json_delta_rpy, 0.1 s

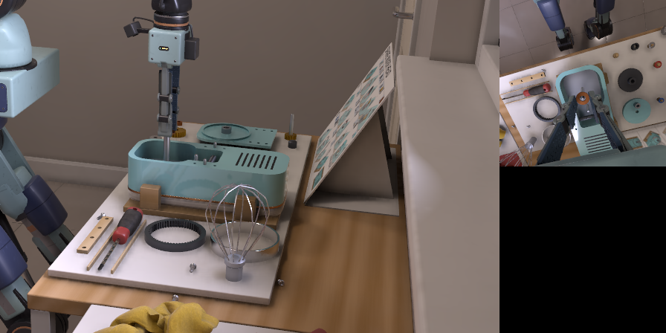R 396 -86 894, -1 0 -100, 4 100 0, 29. Base. Camera 687 -1519 1366, -8 93 -35, 99 11 6

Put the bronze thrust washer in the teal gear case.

{"arm": {"position": {"x": 0.0, "y": 0.0, "z": -2.0}, "grip": 0.17}}
